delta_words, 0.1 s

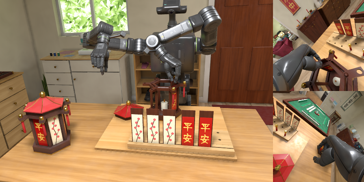R -179 300 1053, -1 100 -6, -20 -6 -98, 19, tips 15 23 124, 15 71 126, 7 43 74, -10 40 66, -22 39 60. L 168 368 1045, 9 99 -8, -83 12 55, 0, tips 15 -40 124, 16 -54 125, 7 -45 62, -10 -42 56, -22 -42 51. Base. Camera 589, -2 37 93, 100 6 0

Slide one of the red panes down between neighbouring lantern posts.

R right 0 tipaway 0 close 1t500500500i499499500m500500500r500500500l500500500 L down 5t501488496i502511496m500500500r500498499l500500500 B500500500
